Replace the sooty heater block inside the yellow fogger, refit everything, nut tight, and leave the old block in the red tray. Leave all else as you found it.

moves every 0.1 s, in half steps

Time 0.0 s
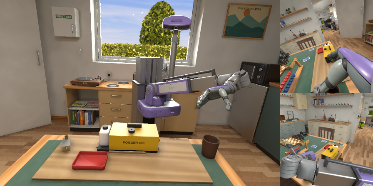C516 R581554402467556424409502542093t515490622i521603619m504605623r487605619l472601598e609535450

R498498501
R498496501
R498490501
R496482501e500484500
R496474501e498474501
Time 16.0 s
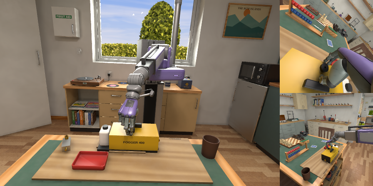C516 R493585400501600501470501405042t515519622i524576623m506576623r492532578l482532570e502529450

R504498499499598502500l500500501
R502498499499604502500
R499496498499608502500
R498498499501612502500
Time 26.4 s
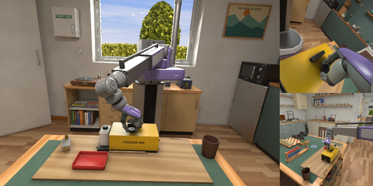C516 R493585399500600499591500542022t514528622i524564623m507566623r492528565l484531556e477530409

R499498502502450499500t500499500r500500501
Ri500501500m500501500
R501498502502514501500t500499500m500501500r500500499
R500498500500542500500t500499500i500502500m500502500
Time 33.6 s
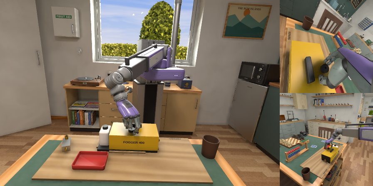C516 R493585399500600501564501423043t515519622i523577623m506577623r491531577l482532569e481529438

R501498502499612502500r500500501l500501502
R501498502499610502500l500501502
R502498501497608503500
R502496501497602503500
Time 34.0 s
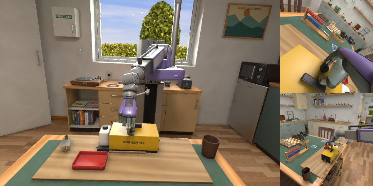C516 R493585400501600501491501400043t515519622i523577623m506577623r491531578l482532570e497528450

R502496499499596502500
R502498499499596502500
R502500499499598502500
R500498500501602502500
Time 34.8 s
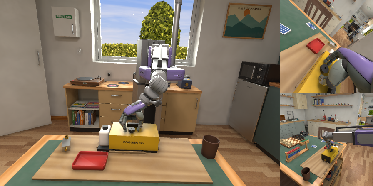C516 R493585399501600499400501501042t515519622i523577623m506576623r491531578l482532570e522529431

R500498500502612501500t500504500i500495500m501495500
R500498500504612501500i500495500m500495500
R500498500504614499500t500504500i500494500m500495500
R500496500502604499500t500503500i500494500m500495500
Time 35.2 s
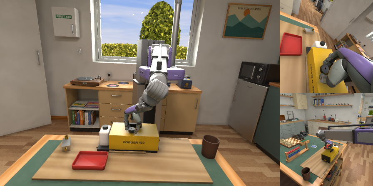C516 R493585399500600499430501572032t515523622i523570623m506570623r491531578l482532570e519529409

R500498500502586499500t500503500i500494500m500495500
R499498502504560499500t500503500i500494500m500495500
Rt500504500i500494499m500495500
R501498502502508499500t500504500i500499500m500495500
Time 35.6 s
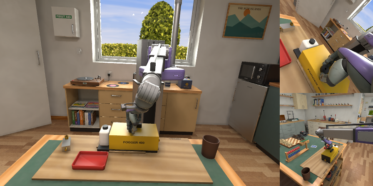C516 R493585399500600500459500591024t515526622i524564623m506566623r491531578l482532570e511530400

Rt500503499i500498499m500498499
Rt501510497i499494499m500495498r500499497l501500498
R501498502500488500500t501513496i499491498m499493497r500499496l501499496
R501498502500466500500l502499496
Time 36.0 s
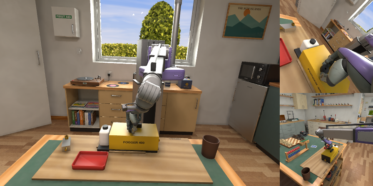C516 R493585399500600500454500589022t515527621i524563623m506565623r491531576l482532567e512530400

R501498502500438500500t501513496i499491498m499492497r500499496l502499496
R501498502500410500500t501515496i499491498m500492497r500499496l502500496
R501498502500392500500t501517495i498490498m500491497r500499496l501499496
R501496502500386500500t500519494i498489497m500490496r500499496l501499496
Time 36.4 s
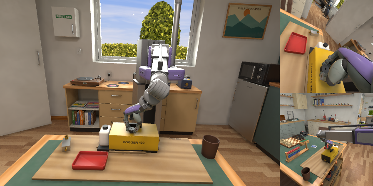C516 R492585399500600501410500544021t517527622i524563623m506564623r491529572l484531562e521529412

R501498502498386501500r500499496l500499496
R501498504498384501500r500499496
R501498504498384501500r500499496l500500498
R501498504498386501500r500500496l500501498
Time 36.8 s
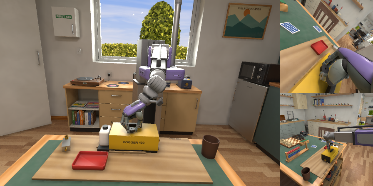C516 R493585399500600501406501465021t517528622i524563623m506564623r492528568l483530558e521529434

R501498504498388501500
R501498504498394501500t498518494r500500496
R499498504498398501500
R499498504498402501500
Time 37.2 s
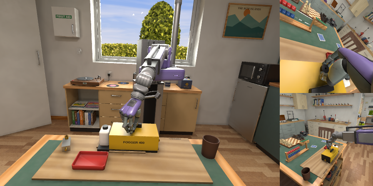C516 R493585399500600501455501411021t516529621i524564623m506565623r492528565l483531557e510528448

R499498504498406499500
R497498505499402498500
R497498505499394498500
R497498503499390498500
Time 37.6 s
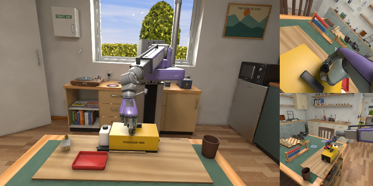C516 R493585399499600501514501401021t516529621i524564623m506566623r492528565l483531556e494528449

R497498503499388498500
R499498502499386498500
R499498502499384498500
R497498503502386499500
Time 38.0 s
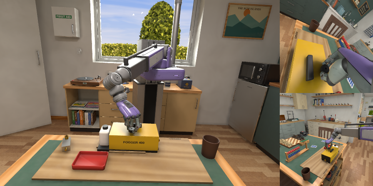C516 R493585399499600499586500450021t515529621i524564623m506566623r492528565l483531556e479529435

R496498501502384499500
R496498501502384499500
R498498501502386499500t500515494
R498498501502398499500t500507498i499494499m500494498
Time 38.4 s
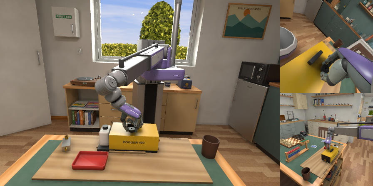C516 R493585399499600499596501527021t515528621i524563623m506565623r492528565l483531556e476529414

R498498501502418499500t500501500i500501500m500501500r500500501
R498498501502448499500t500499500r500500501
R498498501502480499500i500501500m500501500r500500499
R500496500502514499500i500501500m500501500r500500499
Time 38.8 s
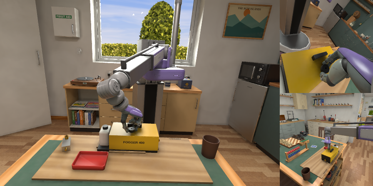C516 R493584399500600500584500554024t515527622i524565623m506567623r492528566l483531557e480530404

R501496502500542500500t500499500i500501500m500501500
R501498502500570500500t500495500i500506500m500506500r500500501l500500501
R501498502500594500500t500492500i499511499m500510499r500502505l500500506
R499498502500608500500m500508499r500501505l500500505
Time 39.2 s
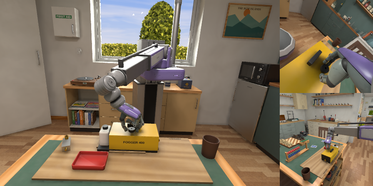C516 R493584399500600501600500503037t515522622i524573623m506575623r492529569l483531560e476529414

R501498502498612501500i500505500m500504500l499501509
R501498502498614501500r500501503l499500504
R501498502498614501500m500499500r500501503
R499498502498614501500r500501503l500500505
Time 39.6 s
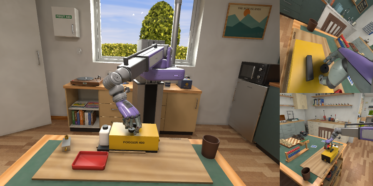C516 R493584399500600501572501430042t515519622i524576623m506577623r492530573l482531565e479529435

R501498502498612501500r499501505l500501506
R501498504498612501500
R501498504497610503500
R501498502497606503500
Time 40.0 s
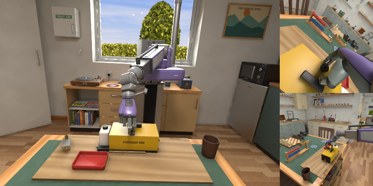C516 R492585400501600501501501400042t515519622i524576623m506576623r491531578l481532570e495528449

R502496499499600502500
R502498499499598502500
R502498499499600502500
R502498499499602502500
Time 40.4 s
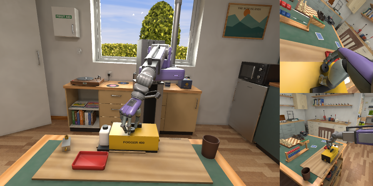C516 R493585400502600501442501418042t515519622i524576623m506576623r491531578l481532570e511528448

R499496498501606504500
R498496499501612504500
R499498498501614504500
R500498500501614502500t500501500i500497500m500499500
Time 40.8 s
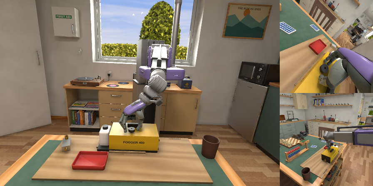C516 R493584399501600499400501492042t515519622i524576623m506576623r491531578l481532570e522528433

R500498500502614501500t500504500i500494500m500495500
R500498500502614501500i500494500
R500498500502612501500t500504500i500494500m500495500
R498498501502610499500t500503500i500494500m500495500
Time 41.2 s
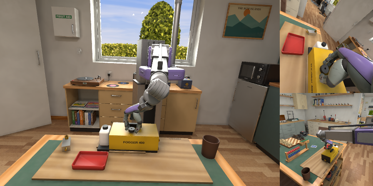C516 R493584399499600499425500566032t515523622i524569623m506571623r491531578l481532570e520529411

R500498500502592499500t500503500i500494500m500495500
R498496501504570499500t500503500i500494499m500495500
R501496502504540499500t500504500i500494499m500495500
Rt500504500i500499500m500495500
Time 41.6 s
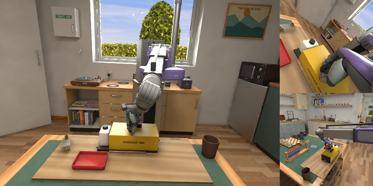C516 R493584399499600500459500591024t515526622i525564623m506566623r491531578l481532570e512529400

Rt500500501m500499500
Rt501507498i498497499m500496498r500500498l501500499
R501500502500496500500t501513496i498493498m500494497r500499496l502499496
R501500502500476500500m500493497
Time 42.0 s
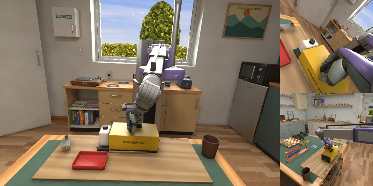C516 R493584399500600500457499590022t515527622i524564623m506565623r491531576l482531568e512530400

R501498502499452498500t501514496i499491498m500492497r500499496l502500496
R501498502500424500500t500515495m500492497r500499496l502500496
R501498502498402501500t500517495i499489498m500491497r500499496l502500496
R501498502498390501500t500519494m499490497r500499496l501499496
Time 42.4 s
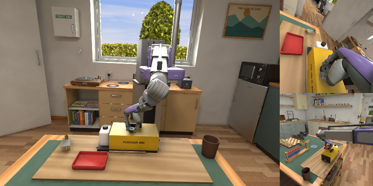C516 R493584399500600500415500553021t516527622i524563623m507564623r491530572l484531563e520529410

R501498502500388500500r500499496l500499496
R501498502500388500500r500499496
R503498503498388501500r500499496l500500498
R501498504498390501500m500491496r500500496l501501498
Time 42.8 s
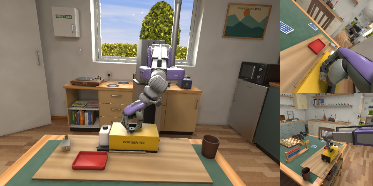C516 R493584399500600501403501477021t516528622i525562623m506564623r492528568l483530559e522528431

R501500504498392501500r500500496
R501500504498398501500
R502498506498410501500t499518493r500500497
R499496504498430501500
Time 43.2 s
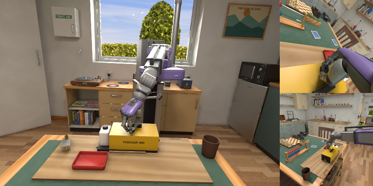C516 R493584399500600501439500421020t516528622i525563623m506565623r492528566l484531557e514528446

R499496504498448499500
R499494504499458498500
R499492504500458500500
R499492504500444500500
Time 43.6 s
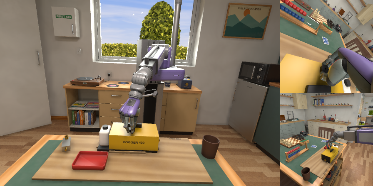C516 R493584399499600501467500406021t516528621i525563623m506565623r492528566l484531557e507528450

R499492504500428500500
R497492505499418498500
R497494505499418498500
R499496502499416498500
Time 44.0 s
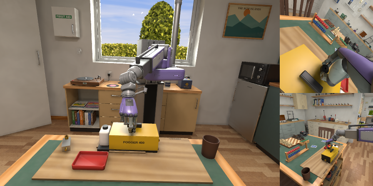C516 R493583399499600500522501403021t515529621i525563623m506565623r492528566l484531557e494527449

R499498502499416498500
R499498502499416498500
R497498503500416500500
R497498503500416500500t502517494m500488495r500500497
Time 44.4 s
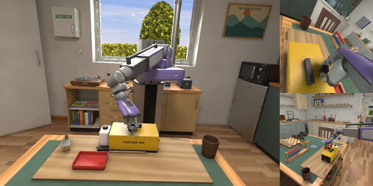C516 R493583399499600499573500432021t514528621i525562623m506565623r492528566l484531557e482528440

R496498501502424499500
R496496501501450498500
hold
hold
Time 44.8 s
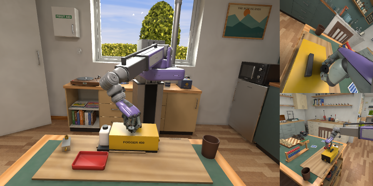C516 R493583399500600500590500456021t514528621i525562623m506565623r492528565l484531556e477528431

R499498502
hold
hold
R498482501
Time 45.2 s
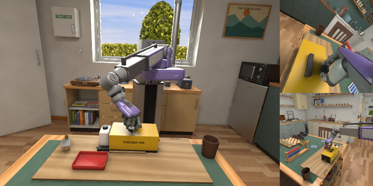C516 R493583399500600500590500456021t514528621i525562623m506565623r492528565l484531556e477528431

R498466499
R499462482501506502500
R501476460500514500500t502513497i498494499m500492498
R503504437500522500500m500493498
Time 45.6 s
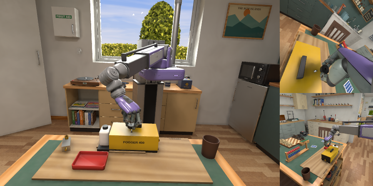C516 R493578395500600500588500452021t514527621i524561623m506564623r492528565l484531556e477523428

R503536424500526500500
R505560422500526500500t502515495
R504574426498524501500t503517494i499493498m499492496
R503582439498520501500t503519494i498492498m499491496
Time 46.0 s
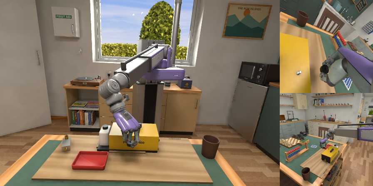C516 R493591378500600501577500436021t516527621i524562623m506564623r492528565l484531556e479533417

R503584453498516501500t502519494i498490498m499490496
R502576470498512501500
R501560487
R501538498
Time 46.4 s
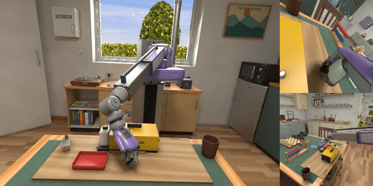C516 R494605372500600500572500431021t516527622i524562623m505564622r492528565l484531556e480546411

R501522502t501515495i499493498m500493497r500500498l500500501
R500510500t500505499i500498500m500498500r500500499l500500501
Rt500499500i500501500m500501500r499500500l501500500
R501498502r499500500l501500500
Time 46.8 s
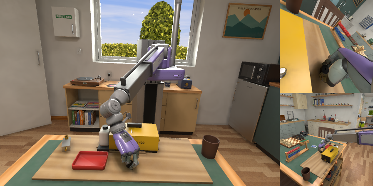C516 R494607372500600500572500431024t516525622i524563623m505565623r492528565l483531556e480549411

Ri500501500m500501500r500500499
Rt500499500i500501500m500501500r500500499
Rt500497500i500503500m500503500
Rt500493500i500511500m500508500r500500503l500500505
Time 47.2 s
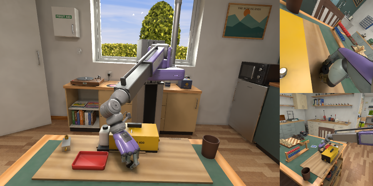C516 R494607372500600500572500431026t516524622i524564623m505566623r492528565l484531556e480549411

Rt500495500r500500505
Rt500498500i500507500m501505500r500502509l499501510
Rt500501500l499500506
hold
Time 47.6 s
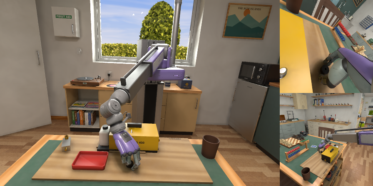C516 R494607372500600500572500431038t516521622i524574623m506573623r492530574l482531565e480549411

Rr499501503l500501502
Rr499501503l500502505
hold
Rr500501502l500501502
Rl500500502
R501496502
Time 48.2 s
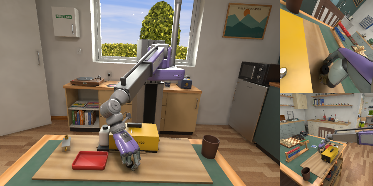C516 R494607372500600500572500431038t516521622i524574623m506573623r491531578l482532569e480549411

R501484502
R501468502t499502500i500495500m500498500l500500501
R500444506500504500500t499505500m500495500
R500424515500508500500
